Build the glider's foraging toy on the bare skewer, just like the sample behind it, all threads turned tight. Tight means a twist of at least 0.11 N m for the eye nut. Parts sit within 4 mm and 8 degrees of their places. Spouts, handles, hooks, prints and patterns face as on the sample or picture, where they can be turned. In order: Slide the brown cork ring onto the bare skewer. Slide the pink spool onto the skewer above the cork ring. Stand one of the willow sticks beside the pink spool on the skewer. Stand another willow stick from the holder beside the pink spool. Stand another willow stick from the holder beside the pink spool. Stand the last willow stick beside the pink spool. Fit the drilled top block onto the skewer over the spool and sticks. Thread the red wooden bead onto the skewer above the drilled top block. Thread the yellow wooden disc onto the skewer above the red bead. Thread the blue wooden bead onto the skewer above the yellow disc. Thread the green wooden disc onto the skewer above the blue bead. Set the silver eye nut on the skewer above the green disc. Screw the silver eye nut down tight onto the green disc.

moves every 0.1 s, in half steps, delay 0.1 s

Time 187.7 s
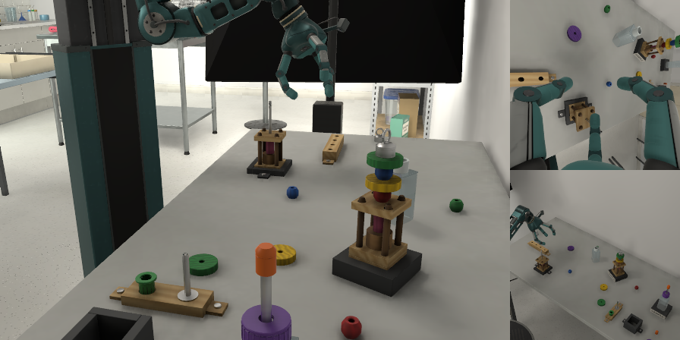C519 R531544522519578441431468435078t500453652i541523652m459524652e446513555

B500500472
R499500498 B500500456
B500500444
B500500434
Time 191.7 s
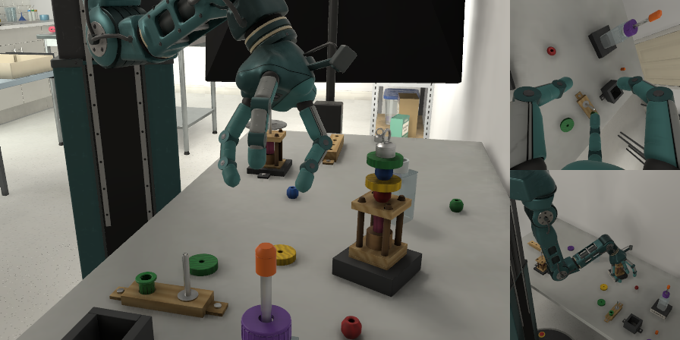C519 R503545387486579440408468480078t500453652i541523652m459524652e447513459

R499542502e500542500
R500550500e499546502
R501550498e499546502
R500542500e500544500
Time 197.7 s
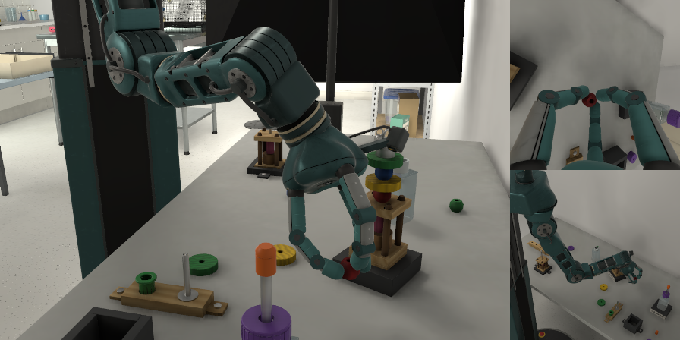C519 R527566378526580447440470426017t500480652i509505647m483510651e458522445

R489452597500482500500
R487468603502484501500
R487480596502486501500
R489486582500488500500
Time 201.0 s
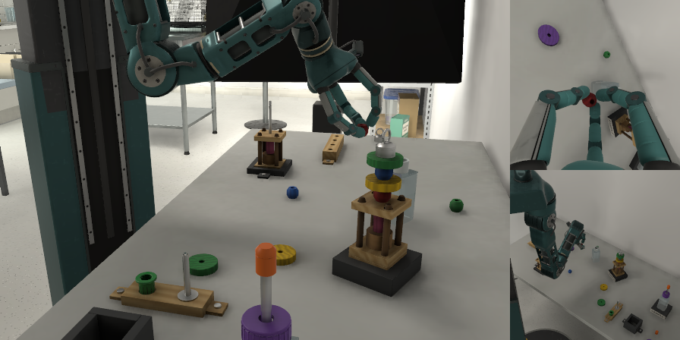C519 R548553474555581479508471405017t500481652i509505647m482510652e456527476

B439500500
B436500500
B439500500
B446500500
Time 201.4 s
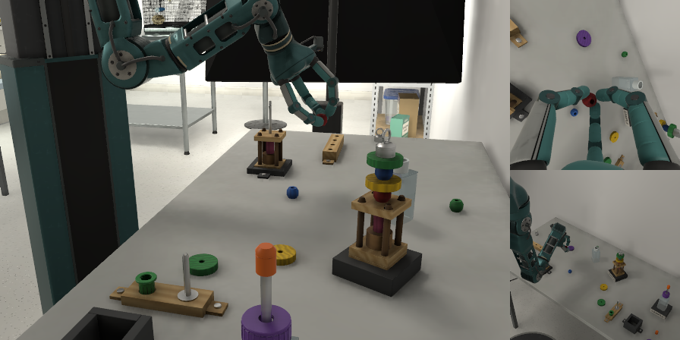C519 R530553493555580479507470405017t500481652i509505647m482510652e440527495

B456500500
B469500500
B484500500
hold
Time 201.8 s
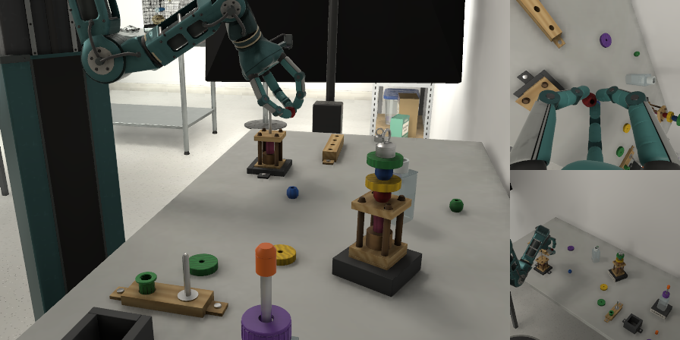C519 R517552508556580478507470405017t500481652i509505647m482510652e427527509

hold
hold
hold
hold
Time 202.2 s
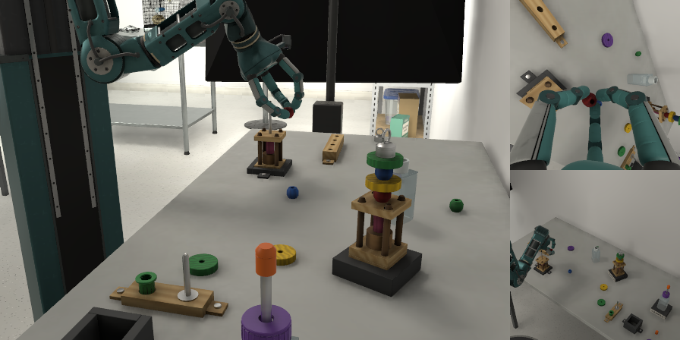C519 R518553508555581479507470405017t500481652i509505647m482510652e426527510

hold
hold
hold
hold
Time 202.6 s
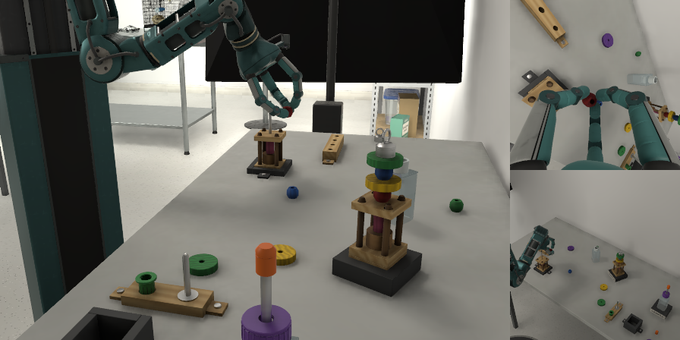C519 R517553508555580479507470405017t500481652i509505647m482510652e426527510

hold
R494492506500498500500
R488480513
R480464525500494500500
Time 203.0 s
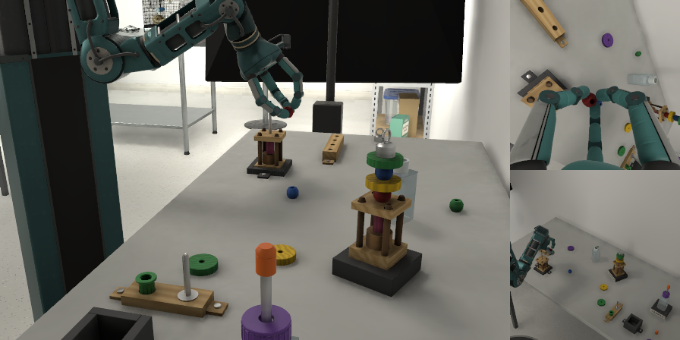C519 R517552508555581479508470405017t500481652i509505647m482510652e426527510

R472452535500490500500
R466452544500488500500
R464464541500490500500
R477490528
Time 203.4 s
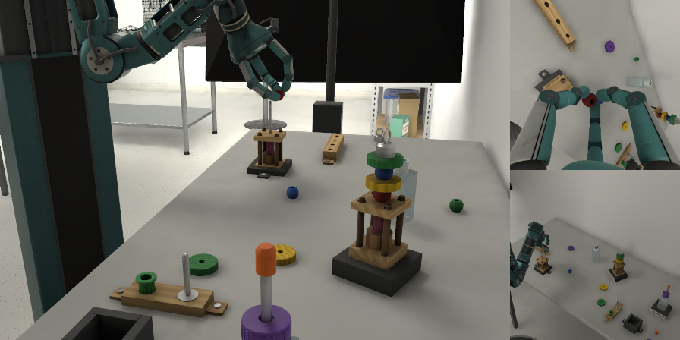C519 R512544515557580482513470406017t500481652i509505647m482510652e426527511

R490514512
R498518501
hold
hold
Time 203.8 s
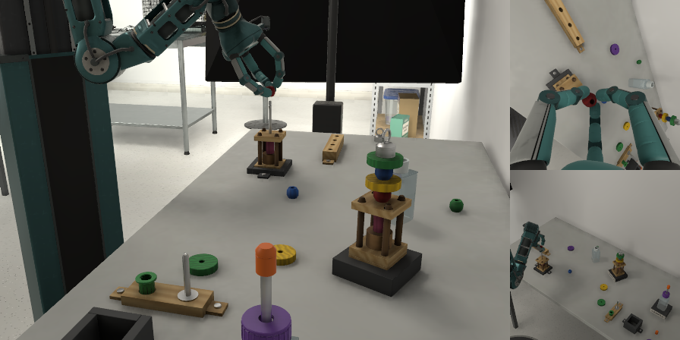C519 R508544519557580484516470406017t500481652i509505647m482510652e423528511

hold
R502506501
R503512503
R501518502
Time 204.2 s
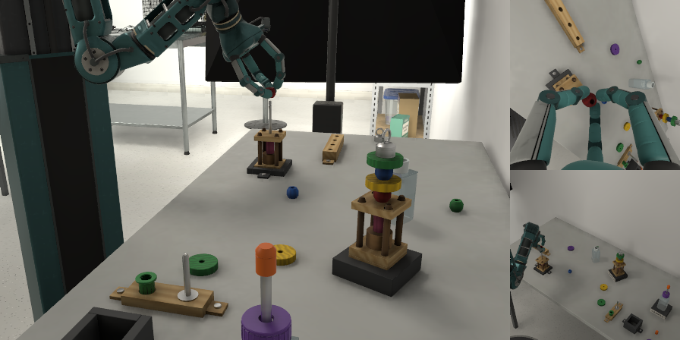C519 R509545519557580484515470406017t500481652i509505647m482510652e423528511

R500520500
R500526500
R500534500
R500550500
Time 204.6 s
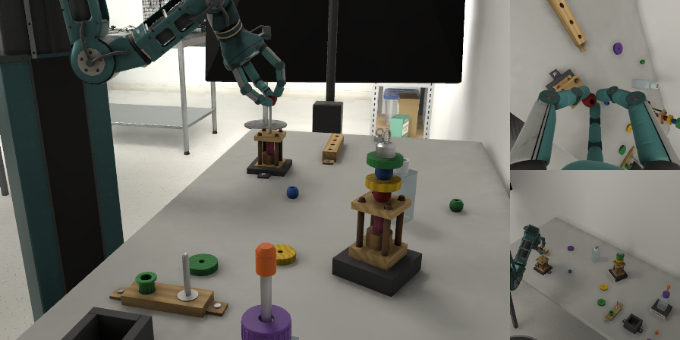C519 R509550519557581484515470406017t500481652i509505647m482510652e421528511

R500562500
R498558499
R500544500
R500528500
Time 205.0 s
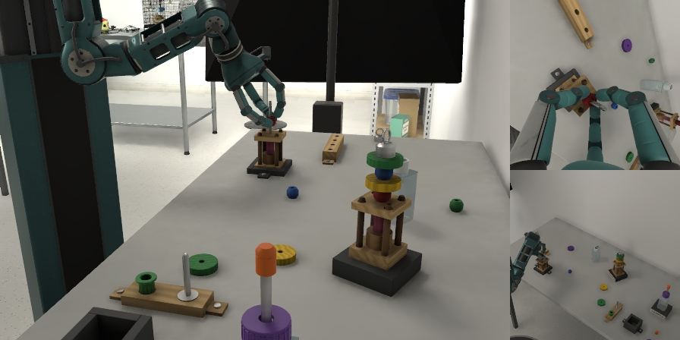C519 R509561519557581484515470406017t500481652i509505647m482510652e416528511

R500518500
R500510500
R500504500
Rt500506497m510495495
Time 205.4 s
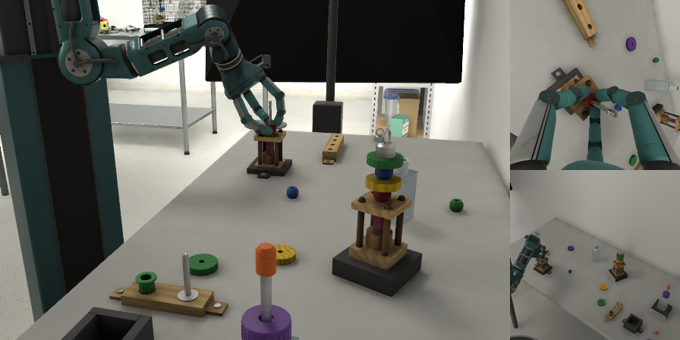C519 R509564519557580484516470406017t500481652i509505647m482510652e415528511

hold
Rt500505498m508497497
Rt500502499m502499499
R500498500t500499500m499500500
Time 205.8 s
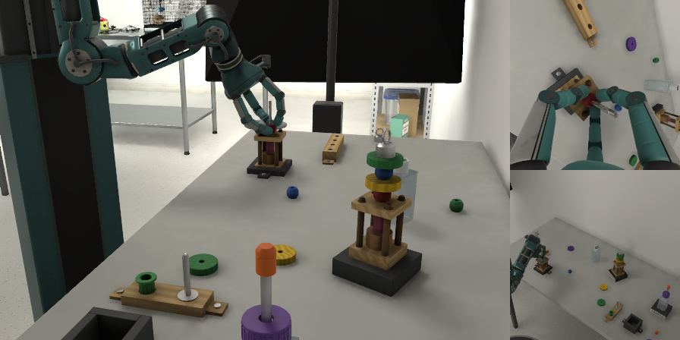C519 R509564519557580484516470406017t500481652i509505647m482510652e415528511

R500496500i501501500m499501500
Rt500499500i502501500m498501500
Rt500498500i503502500m498501500
R500496500t500494500i507504502m495503500
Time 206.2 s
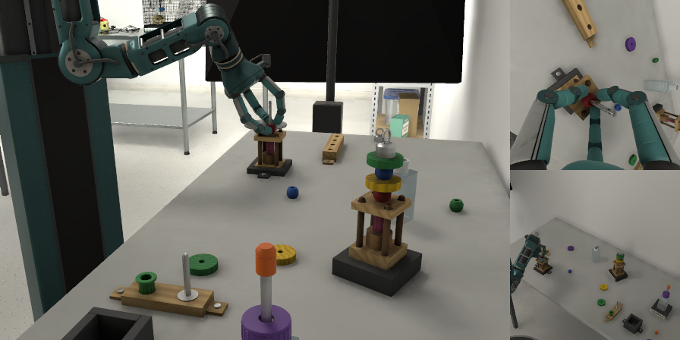C519 R509564519557580484516470406021t500479652i510506647m480512652e415528511

R500484500t500488500i514508503m491505500
R500470500t500484500i519511504m487508500
R500444500t500483500i520512503m486508500
R501420498i515509502
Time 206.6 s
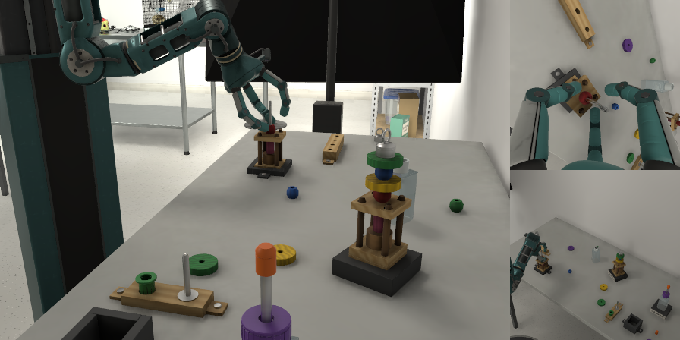C519 R509560519557580484516470406050t500465652i526515651m470517652e415528511

R501410490500504500500
R500418473498512499500
R499460441498518499500
R498502410498520499500
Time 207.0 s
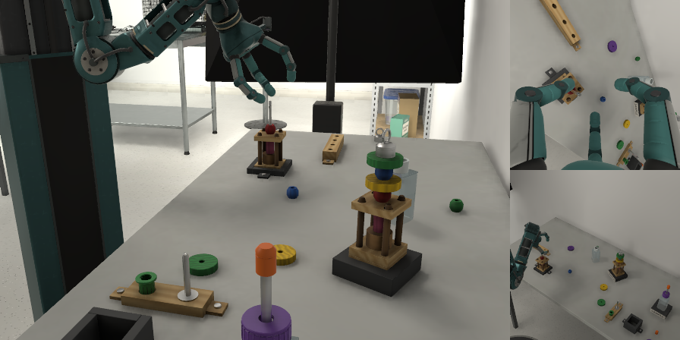C519 R509543516557580480511469405070t500456652i537521652m462522652e422528511

R497528393499520498500
R497532388499520498500
R496532390499520498500
R498530391497520497500
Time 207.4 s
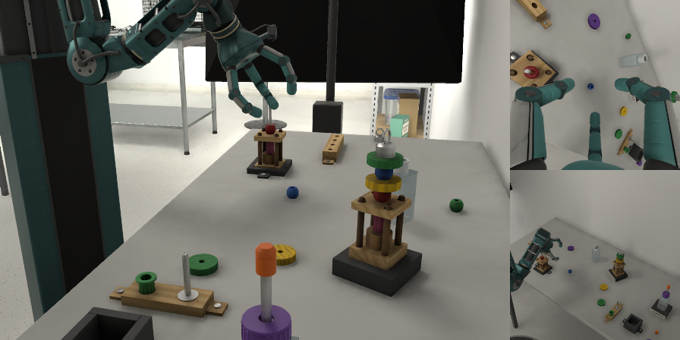C519 R508548494554579473497469405071t500456652i537522652m462522652e421528509

R498530391497522497500
R498530391496522499500
R497532393498520499500
R497532393499520498500
